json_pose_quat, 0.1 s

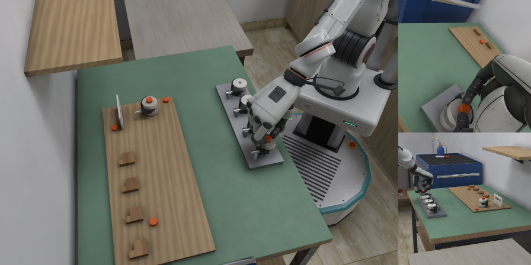R 504 -86 61, 4 -2 -100, 94 -33 5, 7, tips 24 46 154, 26 84 157, 9 64 89, -14 61 80, -31 59 72. Base. Camera 1125 85 827, -53 -36 -77, -55 84 -1
{"arm": {"position": [0.504, -0.086, 0.061], "rotation": [0.020, 0.814, 0.580, 0.012], "gripper": 0.007, "thumb": [0.024, 0.046, 0.154], "index": [0.026, 0.084, 0.157], "middle": [0.009, 0.064, 0.089], "ring": [-0.014, 0.061, 0.080], "little": [-0.031, 0.059, 0.072]}, "base": [0.000, 0.000, 0.000]}

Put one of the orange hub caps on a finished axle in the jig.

{"arm": {"position": [0.505, -0.087, 0.062], "gripper": 0.009, "thumb": [0.024, 0.044, 0.154], "index": [0.026, 0.085, 0.156], "ring": [-0.015, 0.060, 0.080]}}
